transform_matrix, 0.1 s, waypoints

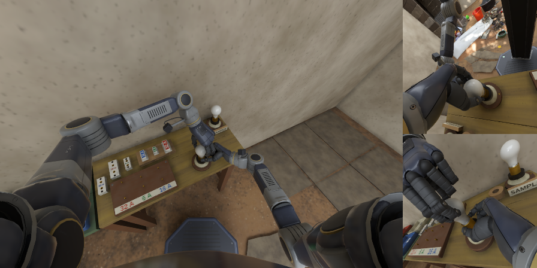R 436 -5 68, -24 92 -30, 97 25 0, 14, tips 17 27 124, 17 67 125, 6 45 63, -10 43 56, -22 41 50. L 436 -4 136, 0 0 -100, 65 76 1, 46, tips 23 -15 124, 22 -77 125, 5 -74 125, -10 -43 56, -22 -41 51. Base. Head 0 55. Camera 104 0 737, 57 0 -83, 0 -100 0
right matrix: -0.076 0.968 -0.241 0.436 0.294 0.253 0.922 -0.005 0.953 0.000 -0.303 0.068; gripper: 0.014; thumb: 0.017 0.027 0.124; index: 0.017 0.067 0.125; middle: 0.006 0.045 0.063; ring: -0.010 0.043 0.056; little: -0.022 0.041 0.050
left matrix: -0.762 0.647 0.004 0.436 0.647 0.762 0.003 -0.004 -0.001 0.005 -1.000 0.136; gripper: 0.046; thumb: 0.023 -0.015 0.124; index: 0.022 -0.077 0.125; middle: 0.005 -0.074 0.125; ring: -0.010 -0.043 0.056; little: -0.022 -0.041 0.051
base: 0.000 0.000 0.000
head: 0.000 0.969

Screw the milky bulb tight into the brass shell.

right matrix: -0.075 0.968 -0.240 0.436 0.306 0.252 0.918 -0.007 0.949 -0.005 -0.315 0.063; gripper: 0.000; thumb: 0.017 0.065 0.107; index: 0.022 0.029 0.107; ring: -0.010 0.042 0.056; little: -0.021 0.041 0.051
left matrix: -0.752 0.659 -0.001 0.434 0.659 0.752 0.005 -0.002 0.004 0.003 -1.000 0.134; gripper: 0.032; thumb: 0.021 -0.020 0.124; index: 0.022 -0.074 0.125; middle: 0.005 -0.072 0.125; little: -0.021 -0.041 0.051
head: 0.002 0.967
